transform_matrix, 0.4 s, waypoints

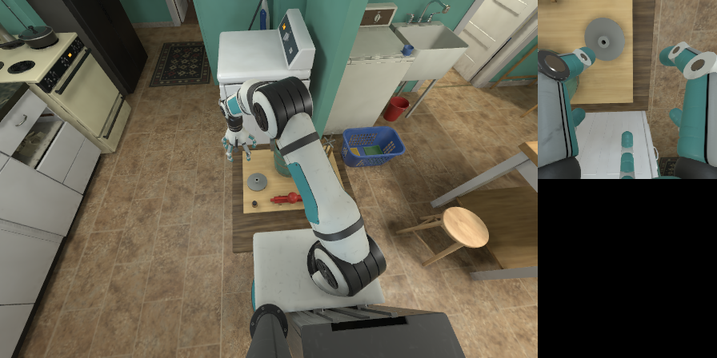R 629 275 286, 0 0 -100, 82 57 0, 121, tips 0 -69 147, 65 -21 147, 40 56 147, -40 55 147, -65 -21 147. Base. Camera 12 182 1039, 50 -4 -86, -8 -100 0
matrix: -0.567 0.824 -0.001 0.629 0.824 0.567 0.000 0.275 0.000 -0.001 -1.000 0.286; gripper: 0.121; thumb: 0.000 -0.069 0.147; index: 0.065 -0.021 0.147; middle: 0.040 0.056 0.147; ring: -0.040 0.055 0.147; little: -0.065 -0.021 0.147
base: 0.000 0.000 0.000

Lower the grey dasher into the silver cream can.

matrix: -0.567 0.824 -0.001 0.628 0.824 0.567 0.000 0.275 0.000 0.000 -1.000 0.285; gripper: 0.122; index: 0.066 -0.022 0.146; middle: 0.041 0.056 0.147; ring: -0.041 0.056 0.147; little: -0.066 -0.022 0.147
base: 0.010 -0.016 0.027
